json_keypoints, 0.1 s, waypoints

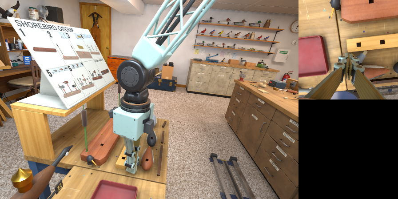R 873 -178 827, 0 0 -100, -24 -97 0, 0. Camera 780 215 1254, 12 -92 -37, -98 -17 9
{"arm": {"points": [873.4, -178.6, 947.1, 875.5, -168.7, 827.1, 870.6, -188.1, 827.1]}}

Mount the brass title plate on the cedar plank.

{"arm": {"points": [870.0, -190.0, 964.9, 872.1, -180.4, 844.9, 867.2, -199.8, 844.9]}}
